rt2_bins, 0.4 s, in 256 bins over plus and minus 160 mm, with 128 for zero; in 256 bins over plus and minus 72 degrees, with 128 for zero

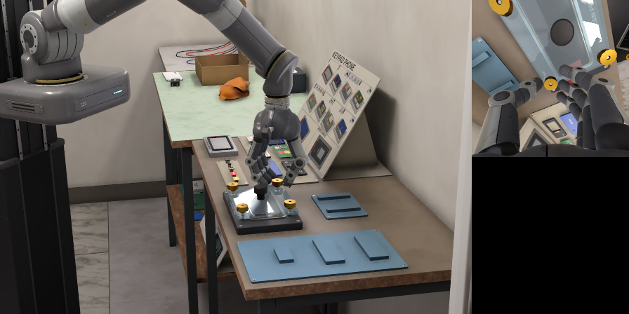R 519 244 862, 0 0 -100, -99 -14 0, 29, tips 0 -27 176, 30 25 178, 0 25 178, -30 25 178. Camera 1349 -1352 1523, -48 81 -32, 86 50 -2

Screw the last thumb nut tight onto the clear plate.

0 128 129 128 128 128 208 206 128 128 128 128 128 128 128 128 128 128 128 128
